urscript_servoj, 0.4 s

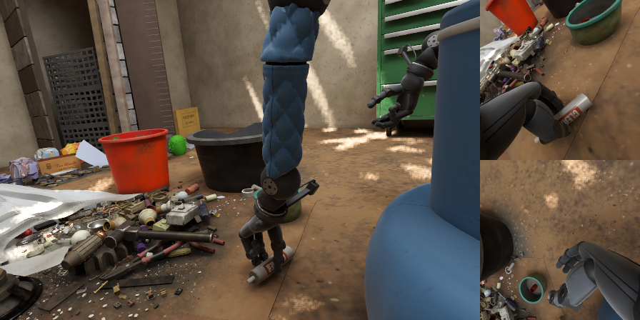R joints 34 12 -40 85 30 -54 117, 548 6 298, 10 91 -41, 24 -42 -88, 46, tips 16 16 123, 26 78 125, 6 78 124, -13 40 67. L joints 24 16 -41 18 -92 -16 171, 291 389 27, -16 -11 -98, -79 -58 19, 23, tips 18 -27 124, 25 -67 125, 6 -66 125, -14 -43 57. Torso joints 13. Camera -244 457 398, 97 -5 -24, -7 -99 -10
servoj([0.6005, 0.2127, -0.7065, 1.4794, 0.5285, -0.9503, 2.0505]) # right
rq_move(134) # right
set_thumb([0.016, 0.016, 0.123]) # right
set_index([0.026, 0.078, 0.125]) # right
set_middle([0.006, 0.078, 0.124]) # right
set_ring([-0.013, 0.040, 0.067]) # right
servoj([0.4257, 0.2843, -0.7195, 0.3108, -1.6099, -0.2711, 2.9851]) # left
rq_move(194) # left
set_thumb([0.018, -0.027, 0.124]) # left
set_index([0.025, -0.067, 0.125]) # left
set_middle([0.006, -0.066, 0.125]) # left
set_ring([-0.014, -0.043, 0.057]) # left
set_torso([0.013])

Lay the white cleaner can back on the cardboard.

servoj([0.6004, 0.2131, -0.7064, 1.4809, 0.5286, -0.9510, 2.0507]) # right
set_index([0.027, 0.078, 0.125]) # right
set_middle([0.006, 0.079, 0.124]) # right
set_ring([-0.013, 0.040, 0.066]) # right
servoj([0.4435, 0.2835, -0.7926, 0.2826, -1.5920, -0.2871, 3.0407]) # left
rq_move(234) # left
set_thumb([0.019, -0.050, 0.117]) # left
set_index([0.024, -0.056, 0.122]) # left
set_middle([0.006, -0.055, 0.121]) # left
set_ring([-0.013, -0.043, 0.056]) # left
